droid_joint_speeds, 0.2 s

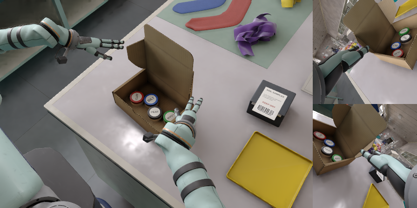R joints 70 82 -62 130 68 -61 75, 484 -195 157, 17 7 -98, 92 36 18, 41, tips 58 74 73, 30 124 76, 5 131 83. L joints 40 68 -24 126 77 -78 56, 489 216 155, 17 -8 -98, -90 40 -19, 42, tips 58 -73 73, 30 -123 78, 5 -132 82. Torso joints 248. Base. Camera 140 -480 924, 37 44 -82, 71 -70 -6

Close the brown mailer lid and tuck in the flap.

[0.12, 0.31, 0.11, -0.06, 0.51, 0.47, -0.82, 0.49, 0.000, 0.000, 0.000, -0.004, -0.003, 0.005, 0.000, 0.000, 0.000, -0.32, 0.30, 0.45, -0.40, 0.84, 0.84, -1.67, 0.49, 0.000, 0.000, 0.000, 0.000, 0.000, 0.000, 0.000, 0.000, 0.000, 0.000, 0.000, 0.000, 0.00]
